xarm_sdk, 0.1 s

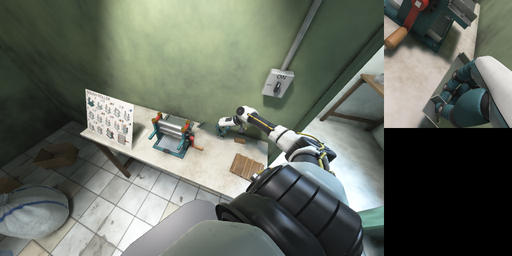R 407 -511 83, 10 6 -99, 83 55 12, 0, tips 18 36 125, 21 51 121, 4 48 118, -10 40 66, -21 39 60. Base. Head -34 47. Camera 56 -51 720, 57 -38 -73, -56 -83 0
arm.set_servo_cartesian([406.6, -510.5, 82.9, 173.4, 0.4, 123.7])
arm.set_gripper_position(0)
arm.move_thumb(18.2, 36.4, 125.0)
arm.move_index(20.8, 51.1, 120.7)
arm.move_middle(3.6, 48.3, 118.3)
arm.move_ring(-9.7, 40.2, 65.8)
arm.move_little(-21.4, 39.1, 60.1)
base.move(0.0, 0.0, 0.0)
head.move(-34.0, 47.0)

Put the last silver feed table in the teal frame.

arm.set_servo_cartesian([407.9, -512.3, 83.1, 172.9, 0.2, 123.7])
arm.move_thumb(18.1, 50.6, 120.4)
arm.move_index(19.8, 41.7, 115.9)
arm.move_middle(5.2, 41.6, 113.5)
arm.move_ring(-9.8, 40.2, 65.6)
arm.move_little(-21.0, 38.4, 59.5)
head.move(-33.9, 46.9)
